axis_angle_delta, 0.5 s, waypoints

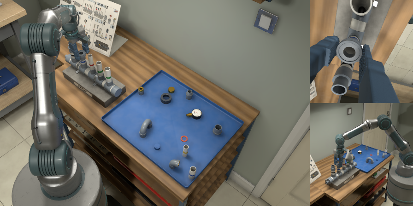R 480 406 182, 2 0 -100, -100 0 -2, 42. Base. Camera -138 -607 1209, 48 40 -78, 65 -76 1

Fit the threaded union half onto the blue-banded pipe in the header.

position: -0.1 0.0 -0.1; rotation: -0.29 0.96 -0.02 1.3; gripper: 5.5
base: 0.0 0.0 0.0
